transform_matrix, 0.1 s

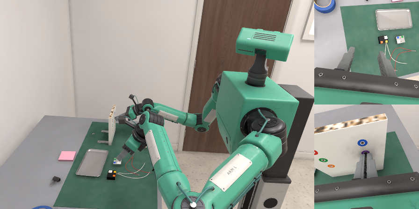R 660 -431 109, 87 -2 -49, -2 -100 0, 3. L 568 121 253, 50 -23 -84, -33 -94 6, 52. Base. Camera 490 972 872, -4 -91 -42, -100 1 8
right matrix: 0.492 -0.020 0.871 0.660 -0.007 -1.000 -0.019 -0.431 0.871 0.003 -0.492 0.109; gripper: 0.003
left matrix: 0.804 -0.327 0.497 0.568 -0.243 -0.943 -0.227 0.121 0.542 0.061 -0.838 0.253; gripper: 0.052
base: 0.000 0.000 0.000

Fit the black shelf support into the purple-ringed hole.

right matrix: 0.492 -0.020 0.870 0.662 -0.007 -1.000 -0.019 -0.430 0.870 0.003 -0.492 0.109; gripper: 0.026
left matrix: 0.804 -0.327 0.497 0.568 -0.243 -0.943 -0.227 0.122 0.543 0.062 -0.838 0.252
